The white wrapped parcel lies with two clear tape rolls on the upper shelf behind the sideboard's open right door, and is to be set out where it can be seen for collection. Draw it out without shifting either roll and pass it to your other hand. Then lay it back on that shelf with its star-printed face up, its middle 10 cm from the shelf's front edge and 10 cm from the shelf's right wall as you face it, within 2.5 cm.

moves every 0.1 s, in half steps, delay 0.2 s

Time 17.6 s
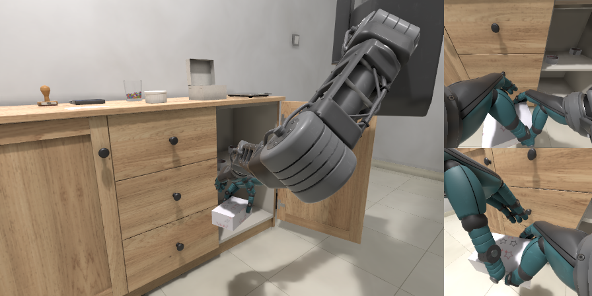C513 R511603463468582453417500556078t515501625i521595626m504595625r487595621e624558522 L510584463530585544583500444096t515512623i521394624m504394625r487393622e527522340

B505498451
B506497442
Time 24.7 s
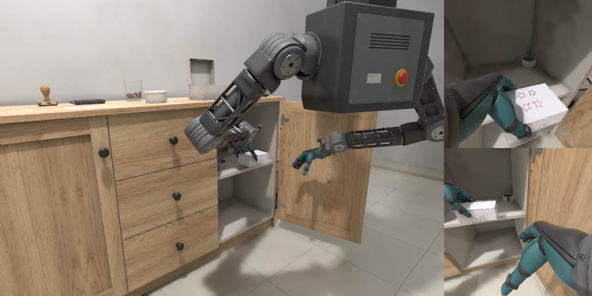C513 R591599550444582491484500599096t516488623i521604625m504606625r487606622e706540501 L532588574542585531560500420078t516499624i521407626m504406625r487406621e484536456

L507502602500488500500e558502584
L503506599501488502500e559496581
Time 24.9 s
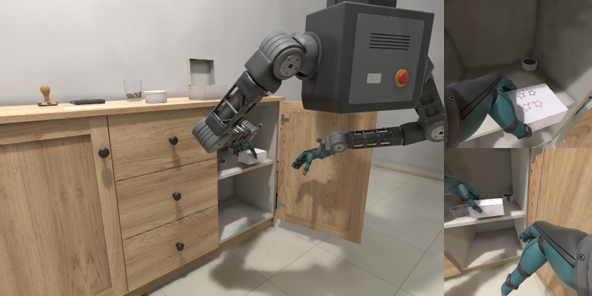C513 R591599550444582491484500599096t516488623i521604625m504606625r487606622e706540501 L533588585541585534564500423078t516499624i521407626m504406625r487406621e489538465

L500508591501488502500e558490575
L497512580503490501500e554486566
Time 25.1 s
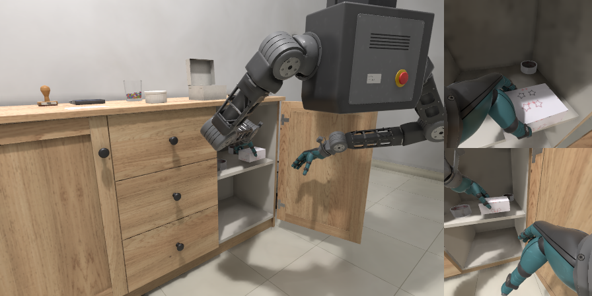C513 R591599550444582491484500599096t516488623i521604625m504606625r487606622e706540501 L534588596540585535567499426078t516499624i521407626m504406625r487406621e495538474

L493514564503492501500
L493516549
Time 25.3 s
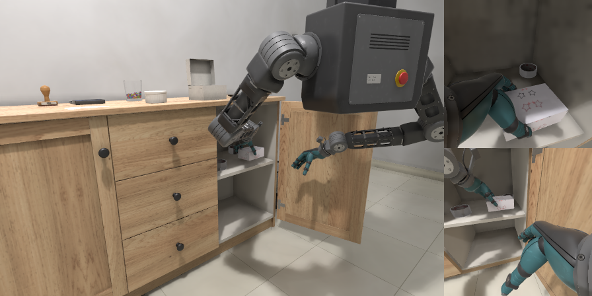C513 R591599550444582491484500599096t516488623i521604625m504606625r487606622e706540501 L534589605538585536570500428078t516499624i521407626m504406625r487406621e501537482

L491514534500496500500
L491512519500498500500
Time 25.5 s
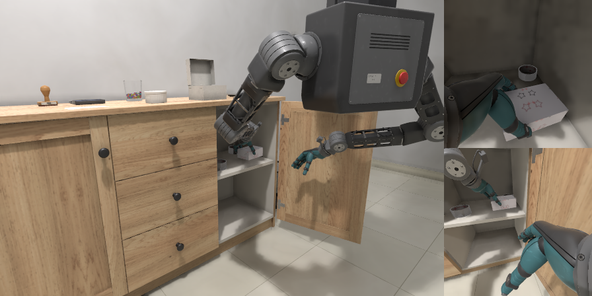C513 R591599550444582491484500599096t516488623i521604625m504606625r487606622e706540501 L533591612537585538571500430078t516499624i521407626m504406625r487406621e506535488

L491508510
hold
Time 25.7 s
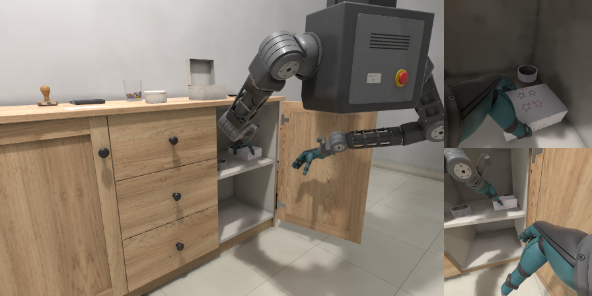C513 R591599550444582491484500599096t516488623i521604625m504606625r487606622e706540501 L532592615537585538572500431078t516499624i521407626m504406625r487406621e510534492

hold
hold
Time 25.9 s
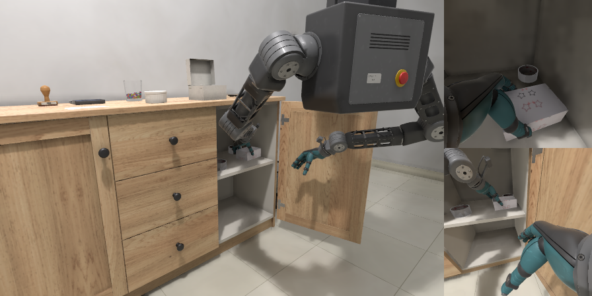C513 R591599550444582491484500599096t516488623i521604625m504606625r487606622e706540501 L531593616537585538572500430078t516499624i521407626m504406625r487406621e511533493

L500502500
L500506500i499512500r501505501
L500508500
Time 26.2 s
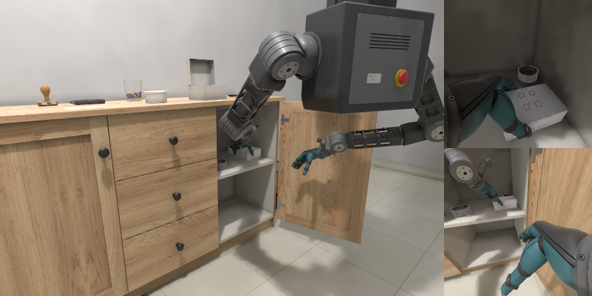C513 R591599550444582491484500599096t516488623i521604625m504606625r487606622e706540501 L531593616536585538572500430078t516499624i521407626m504406625r487406621e511533493

L500510500
L500510500r500503500
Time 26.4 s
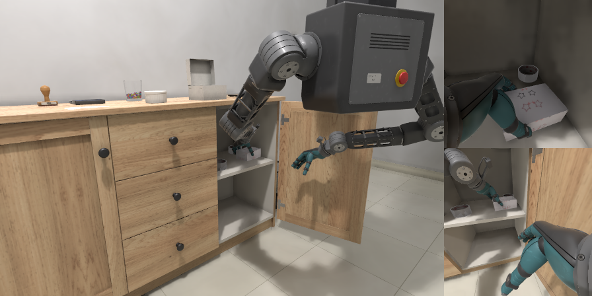C513 R591599550444582491484500599096t516488623i521604625m504606625r487606622e706540501 L531594616536585538572500431078t516499624i521407625m504406625r488406622e511533493

L500510500
L500508500
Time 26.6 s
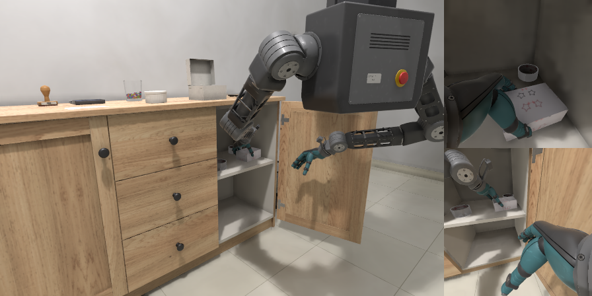C513 R591599550444582491484500599096t516488623i521604625m504606625r487606622e706540501 L532595616536585538572500430078t516499624i521407625m504406625r488406622e512533493

L500508500
L500510500
